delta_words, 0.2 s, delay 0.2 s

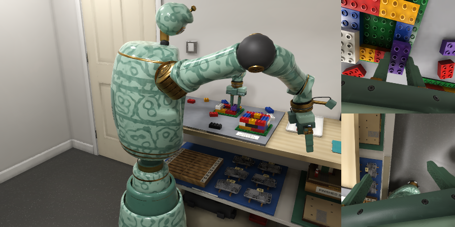R 473 407 831, 26 97 4, -19 9 -98, 110. L 388 502 1491, 0 100 -1, 86 0 -52, 30. Base. Camera 571, 0 35 94, 100 1 0

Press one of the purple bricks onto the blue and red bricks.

R right 0 L left 2 down 1 away 1 close 10 B500500500
